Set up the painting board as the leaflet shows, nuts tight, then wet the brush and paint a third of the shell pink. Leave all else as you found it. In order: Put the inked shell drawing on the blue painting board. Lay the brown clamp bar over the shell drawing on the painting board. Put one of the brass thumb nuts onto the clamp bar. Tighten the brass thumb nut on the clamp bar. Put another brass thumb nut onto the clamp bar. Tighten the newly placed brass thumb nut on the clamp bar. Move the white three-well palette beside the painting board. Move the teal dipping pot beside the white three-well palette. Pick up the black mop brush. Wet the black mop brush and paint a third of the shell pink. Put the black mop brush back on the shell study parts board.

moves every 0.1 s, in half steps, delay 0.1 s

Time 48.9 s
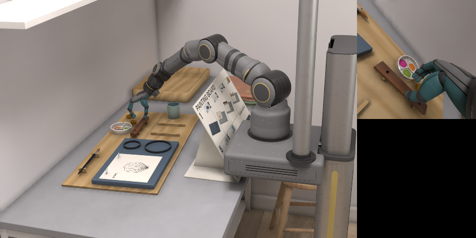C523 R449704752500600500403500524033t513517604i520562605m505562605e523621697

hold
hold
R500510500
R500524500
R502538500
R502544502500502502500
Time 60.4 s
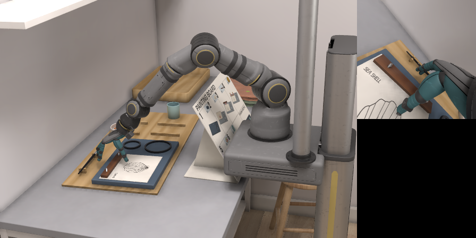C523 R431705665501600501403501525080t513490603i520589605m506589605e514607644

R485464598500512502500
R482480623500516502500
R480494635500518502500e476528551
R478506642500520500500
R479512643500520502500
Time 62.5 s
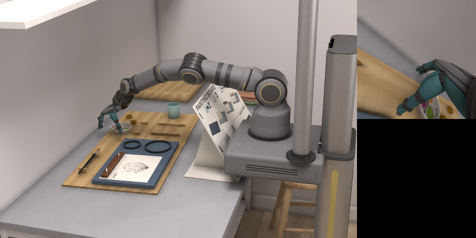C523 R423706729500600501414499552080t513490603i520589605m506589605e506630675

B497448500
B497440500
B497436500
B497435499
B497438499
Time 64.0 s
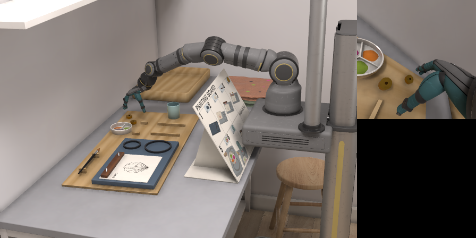C523 R442706778499600500415499552080t513490603i520589605m506589605e525630724

hold
Re503496508
Re506492515
Re509488523
Re511488525
Re511488527
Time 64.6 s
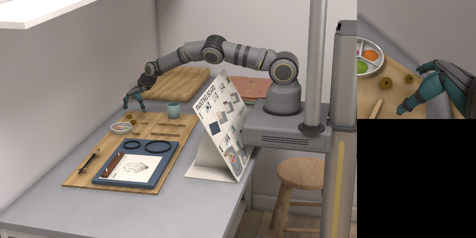C523 R442706778500600500415499552080t513490603i520589605m506589605e527629726

hold
hold
hold
hold
hold
R498512502
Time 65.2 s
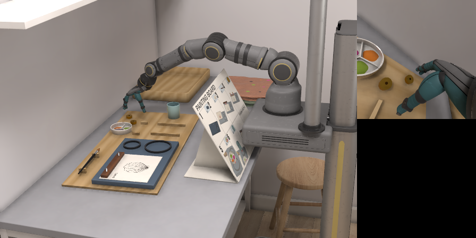C523 R442706778499600500415499552080t513490603i520589605m506589605e528628729

R494526503
R492542503
R492550503
R494546503
R496536502
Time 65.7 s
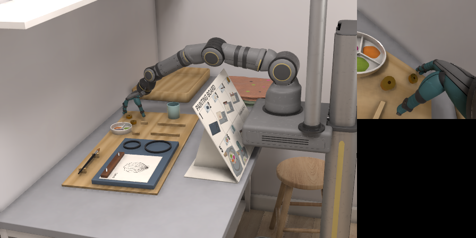C523 R441712778500600500415500552080t513490603i520589605m506589605e527633730

hold
R500508500500500500500
hold
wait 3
Rt500505501i500494501m500494500
Rt500511501i500489501m500489500
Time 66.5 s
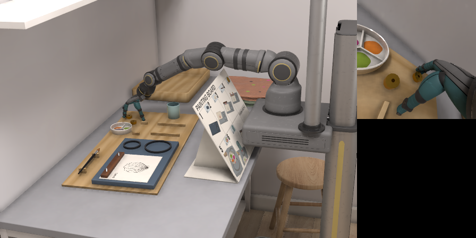C523 R441716778500600500415500552080t513490603i520588605m506589605e526637730

Rt500513501i500489500m500488500
R500500502t500513500i500504499m500488500
Rt500511500m500488500
Rt500512500i500508499m500488500
Rt500513500m500488500
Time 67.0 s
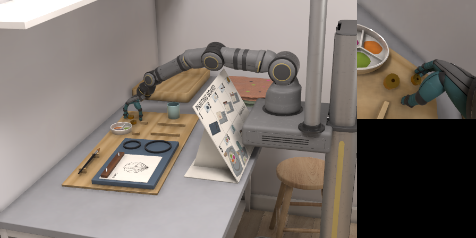C523 R441716779500600500415500552059t513508605i520586605m505572605e526638730

Rt500511500m500488500
Rt500510500m500488500
Rm500495500
Rt500510498i500494501m500496498
Rt502521492i499486501m499490495
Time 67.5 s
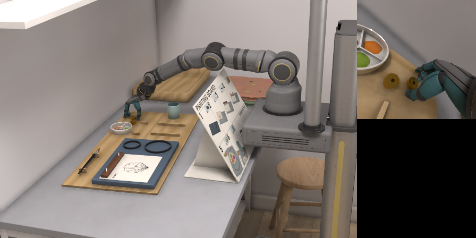C523 R441716779500600500415500552038t513520605i520585606m505557606e526638730

Rt503528488i499482501m499486494
Rt501517493i500491499m500489496
R502500500t499511496i500498499m500487495
Rt497511496i500499500m500483493
Rt496507497i500502500m500486494
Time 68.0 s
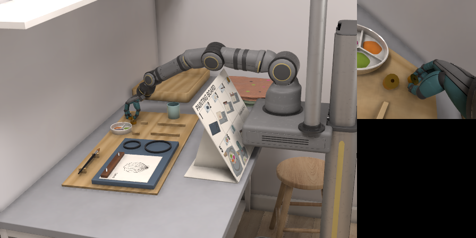C523 R441716779500600500415500552019t516532602i519570607m505557605e526637730

Rt496511496i500499499m500483493
Rm500484494
Rt496512496i500496499m500486495
Rt496511497
Rt496507498i500501500m499489496
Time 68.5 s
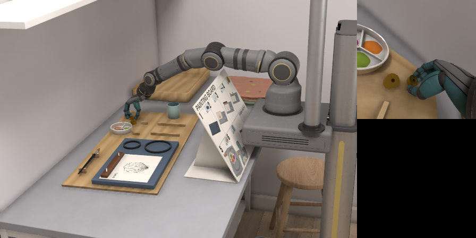C523 R441716779500600500415500552020t515529603i519568606m506555605e526637730

R500494500m499489496
R500486500
R502468496t498511497i500499500m500488496
R505450487
R509434475
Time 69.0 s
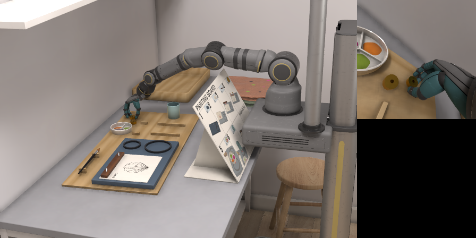C523 R441713778500600500415500552022t512527604i519569606m505555606e527634729

R516424462
R517428458
R516442462t500515495i500498500m499487495
R511462475t501518494i500496500m499485494
R507478487t500512496i501500500m499488495
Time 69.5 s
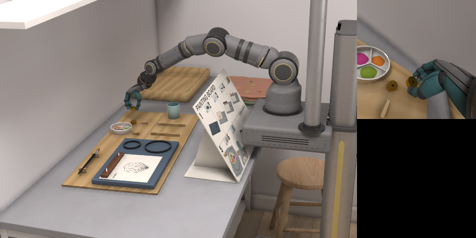C523 R443701772499600500415499552021t512527604i519568606m506555606e528621724

Rt499511497i500501500
Rt499510497
hold
hold
R509504489
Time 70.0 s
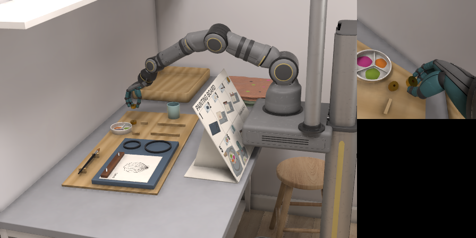C523 R444698770500600500415500552021t513528604i519567606m505555606e529618723

R519512474
R532520450
R543528435
R548536426500496500500
R550542426500490498500
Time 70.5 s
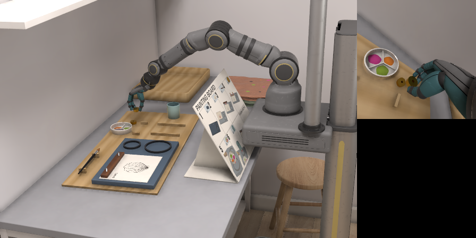C523 R448701764500600500415499552021t513528604i519567606m505555606e530614719

R545548434500482498500
R538550445500476498500
R528542462500480500500
R517534476498486500500
R509524489498492500500m500487495
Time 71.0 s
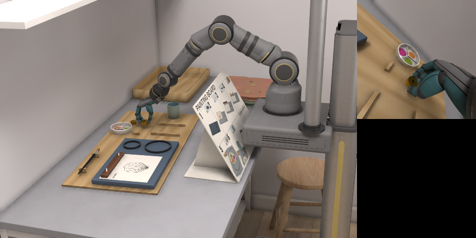C523 R456711751500600501409500541021t513528604i519567606m505555606e533610720

R504520496t498511497
R500514500
R500510502
R500506502t499512496m499488495
hold
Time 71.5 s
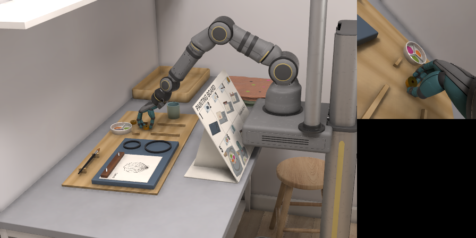C523 R457715750500600500408500539021t512526605i519567606m506554606e533611722

Ri500501500
hold
hold
Rt500509497m499491496
R500500500t500503499m500497499
Rt500499500m500501500
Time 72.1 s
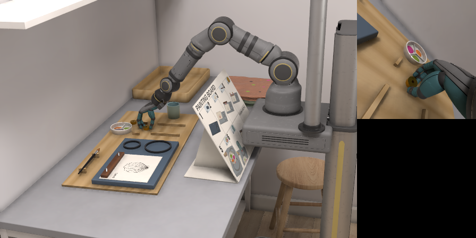C523 R457715750500600500408500539022t513526604i519568606m505554606e533611722

Rt500499500i500501500
Rt500498500i500502500m500502500
Rt500498500i500503500m500502500
Rt500493500i500506500m500507499
Rt500486500i500510500m500513499
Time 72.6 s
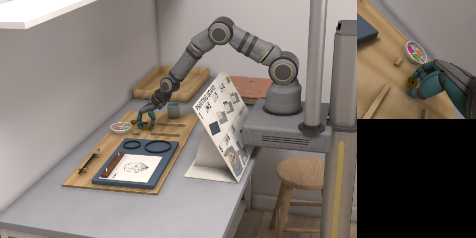C523 R457715750500600500408500539027t513524605i519570606m505557606e533611722

Rt500488500i501507500m500511499
Ri501503500
Ri500498500m500502500
Ri500496500
Ri500496500
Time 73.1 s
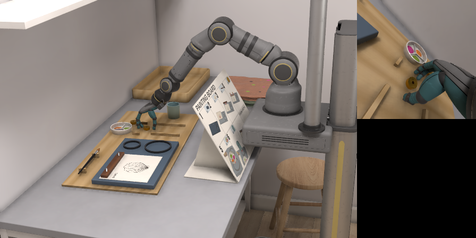C523 R457715750500600500408500539049t513511605i520576606m506569605e533611722

Ri500496500
Ri500496500
Ri500495500
hold
hold
hold
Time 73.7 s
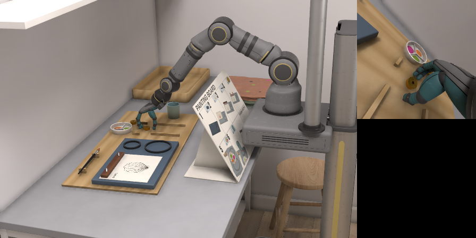C523 R457715750500600500408500539046t513510605i520569606m506569605e533611722

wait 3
R498500500
R496500498
R494500499
R494500499
hold
hold
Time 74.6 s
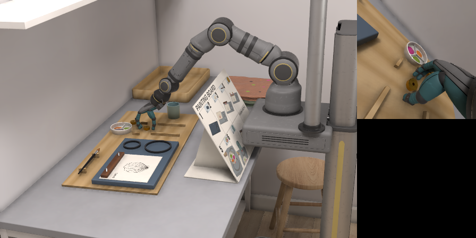C523 R456715749500600500408500539046t513510605i520569606m506569605e532612722

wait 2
Rt500505500i500496500m500494500
Rt500510500i500490500m500489500
Rt500511500i500488500m500488500
Rt500511500i500488500m500489500
Rt500504500m500494500
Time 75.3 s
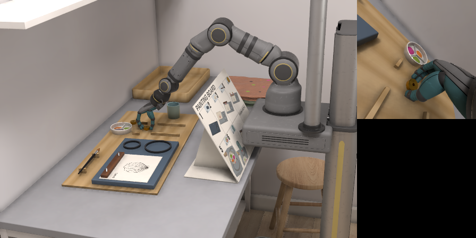C523 R456715749500600500408500539024t513521605i520557606m506557606e532612722

Rt500505500m500496500
Rt501511497i499493498m500495498
Rt502522492i498488495m499491495
R500498500t502522492m499491496
R500494500t502517494i499490497m500493497
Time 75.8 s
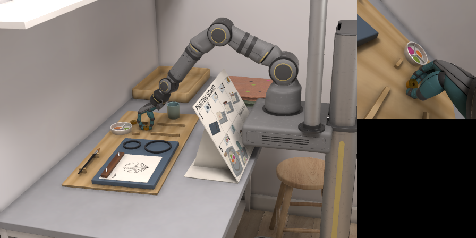C523 R456715749500600500408500539018t513523604i520555605m505553605e532612722

R500482498t502517494
R499464494t502519494i499489497m500492497
R496442484
R493422471t502518494
R492420463t502517494m499493497
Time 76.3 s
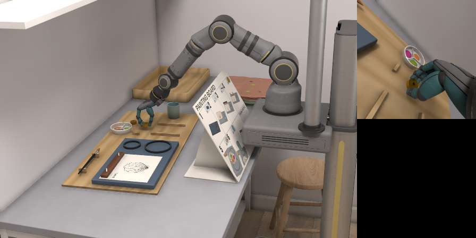C523 R455708747500600500408500539018t512524604i521555606m505554605e534608718

R492432463t502516495i498490497
R493452473
hold
Rt503516495
R500496500
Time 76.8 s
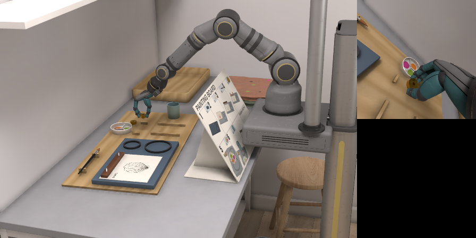C523 R454698742500600500408500539018t512523604i521555606m505554605e536603711

hold
hold
B500504500
B500516500
B499532500
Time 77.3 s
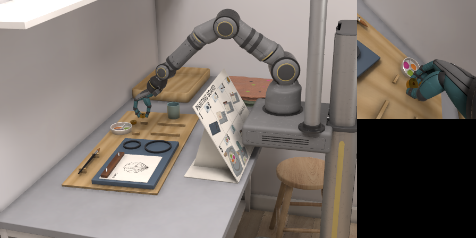C523 R453698741500600499408500539018t513523604i521555606m505553605e536603709

B499546500
B499554500
B499554500
B499547500
B500535500
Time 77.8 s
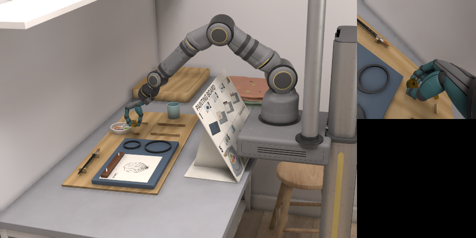C523 R446698718500600500408500539018t513523604i521555606m505553605e530603690

Rt502517495i498489497 B500518500
hold
hold
hold
Rt501516495i498489496m501495498
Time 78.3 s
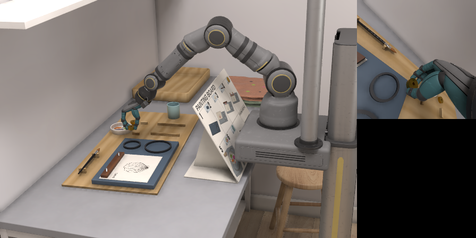C523 R444698712500600500408500539018t513523604i521555606m505553605e527603681

hold
hold
R496498484500490500500
R490498463500478500500t503517495m499494498
R477500428500458500500
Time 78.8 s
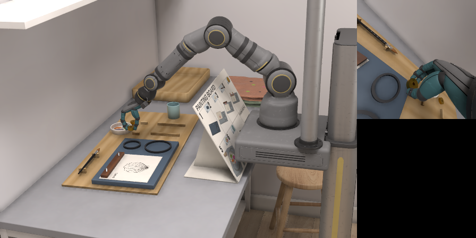C523 R444698711500600500407500537018t512523604i520554605m506554605e527603681

R468500399500442500500
R459498372500426500500
R455496358498418500500
R452496353498414500500
R452496351498414502500
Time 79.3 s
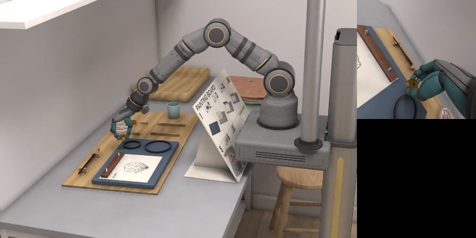C523 R437699688501600500400501494018t513523604i520554605m505553605e526605687

R452496351498414502500
R454500352498414502500
R458506362498420500500
R461514378498428500500
R471518407498446500500
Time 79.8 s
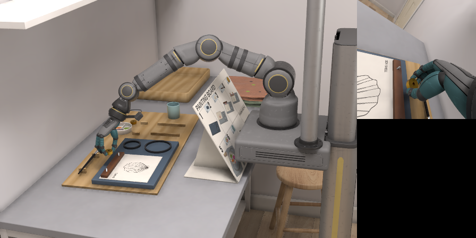C523 R428699659501600500420501440018t513523604i520554605m505553605e519618689

R483520438498464502500
R492514469498480502500
hold
hold
R500500500
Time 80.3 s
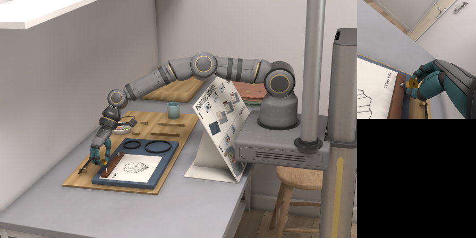C523 R424702649500600500434500424018t513523604i520554605m505553605e513632683

hold
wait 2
R506500499
R512504497
R515506494
R517510494
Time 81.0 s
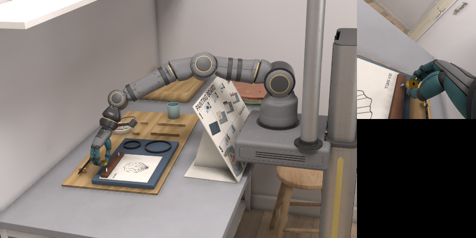C523 R425703648500600500434500425018t513523604i520554605m505553605e514631683

R513510494
R510510497
R504510500
R502508502
hold
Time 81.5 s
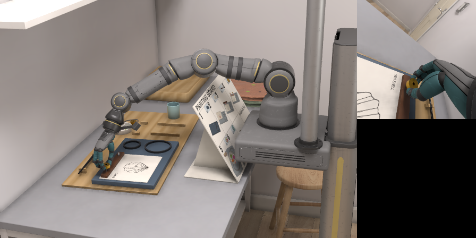C523 R427705647500600500434500425018t513523604i520554605m505553605e514630684

hold
hold
R500502502
R500504502
R500506502
R500504500500506500500
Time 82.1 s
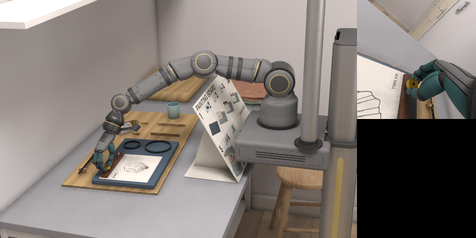C523 R427706647500600500434500425018t513523604i520554605m505553605e514631684

R502504500500532500500
R502502500502560500500
R502502500502584500500
R502502502500596500500t503518494i498489496
R502502502500602500500
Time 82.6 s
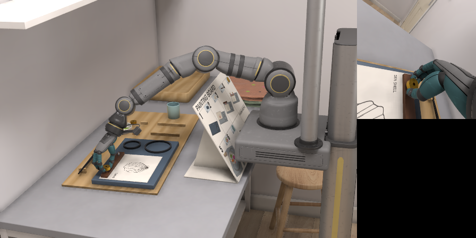C523 R427707647500600501414501448018t512523604i520554605m505553605e516622676

R502502504500602500500
R502502504500602500500t505520493i497488496m500493497
R502500502500598502500t506521493i497486496m500491497
R500498500500572502500t505522492i497485495
Rt504523491i498484495m500491497
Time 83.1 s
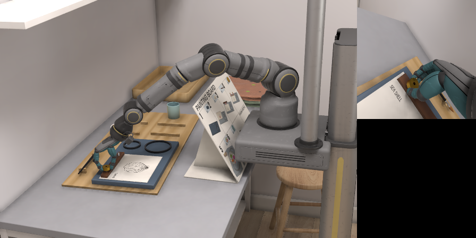C523 R428707648501600499401501514018t513524604i519555605m505554605e522622649

R500498500502516502500
Rt503522492i499486495m500492497
Rt503520492m500493497
Rt503518494i498487496m500494498
R500500500t501510497i499494498m500497499
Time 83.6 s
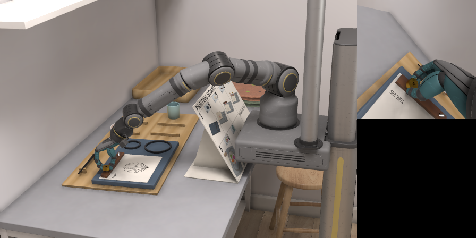C523 R428707648500600500403500526018t513523604i520554605m506553605e523623646

Rt500501500i499500500m499500500
Rt500499500i500501500m500501500
Rt500499500i500502500m500501500
Rt500499500i500502500m501502500
Rt501498500i500503500m500503500
Rt500493500i500506500m500508500
Rt500494500i500505500m500508500
Rt500497500m500505500
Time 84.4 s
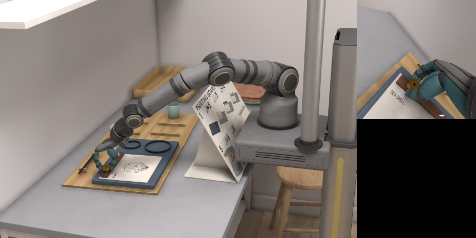C523 R427707647500600500403500526027t513519604i520560606m505558605e523624646

Rm500501500
R494498503
R484498504
R477500495
R473500475500498500500
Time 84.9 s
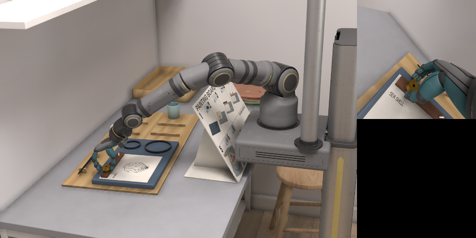C523 R426707647500600500403500526034t513516604i520563606m505563605e523624647

R490498463500496500500t500501500
R526500461
R546500484500494500500t501503500
R545498519t500501500
R530498549500494500500
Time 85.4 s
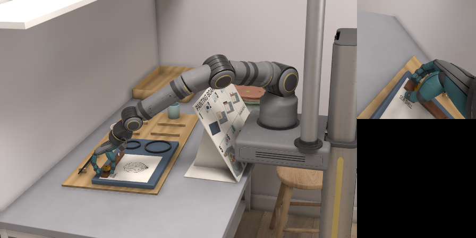C523 R428707642500600500403500523034t513516604i520563606m505563605e524625644

R522500564
R506500564500496500500
R474500551500496500500m499494499
R454500522500494500500i499494499m500498499
R460500485
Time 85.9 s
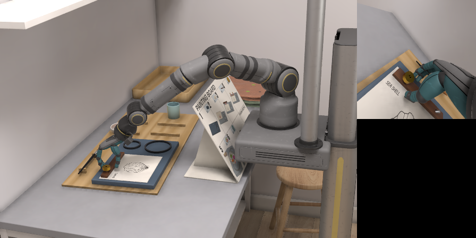C523 R428707652500600500402500519034t513516604i520563605m505562605e522621651

R475500455500494500500i500499500m500501500
R483498440
R499496440498494500500
R529498454t506504500
R547498486498494500500t504505500
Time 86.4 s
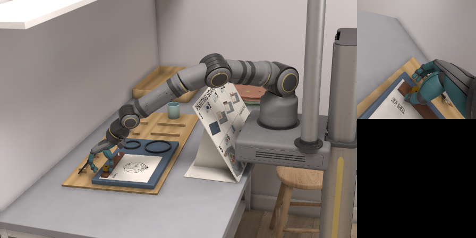C523 R425707643500600500401500516035t512515604i520562605m505563605e522625648

R543498523t501502500
R526498551500494500500
R516500565t499500500
R500500564502496498500m499495500
R469500548500496498500m499495499
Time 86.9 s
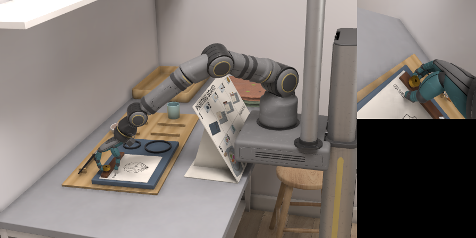C523 R430707648499600500401499512037t513516604i521567606m506565605e523618650

R455500515500494500500m500498500
R461500480500494500500
R478500452500494500500m500501500
R489498439
R505496441498496500500t503501500
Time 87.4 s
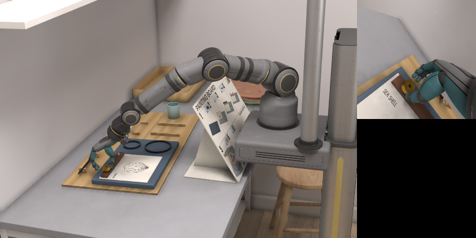C523 R425707648500600500400500509036t508514604i520562605m505562605e520622655

R535498456498494502500t506504500
R547498490t505505500
R540498528500494500500t501502500
R520498552500494500500
R512500567t499500500
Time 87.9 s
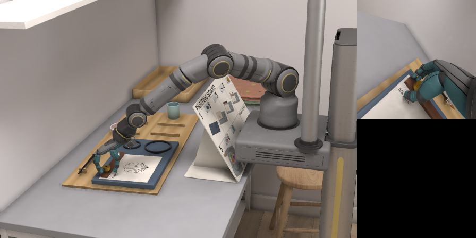C523 R430707644499600500400499505035t513516604i520562605m506567606e523618653

R495500563500496500500m499496500
R467500546500496498500m500495499
R453500514500494498500m500498500
R463498478
R482500450500494500500
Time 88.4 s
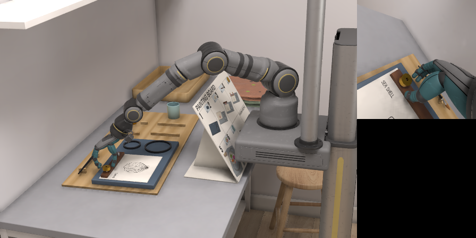C523 R425707651500600500400500501033t513516605i520563605m505562605e519620659

R492498436m500501500e505524461
R511498440500494502500
R537498459t505504500
R550498496500494500500t504505500
R536498530t501502500
